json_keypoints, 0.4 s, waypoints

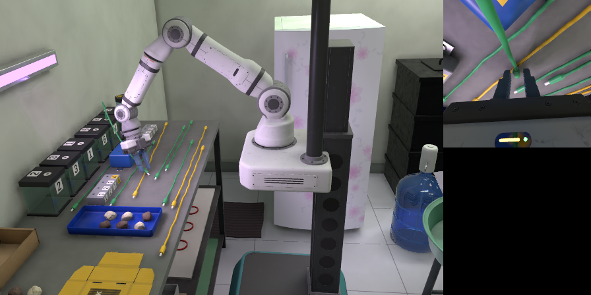R 558 48 828, -26 19 -95, -57 -82 0, 21. Base. Camera 7 1367 1518, 17 -90 -41, -99 -16 -5
{"arm": {"points": [589.1, 26.1, 941.1, 569.4, 65.5, 827.6, 545.9, 31.4, 827.4]}, "base": [0.0, 0.0, 0.000]}

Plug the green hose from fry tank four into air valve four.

{"arm": {"points": [588.2, 26.2, 937.4, 563.4, 56.8, 823.6, 551.8, 40.0, 823.4]}, "base": [0.5, 0.0, 0.000]}
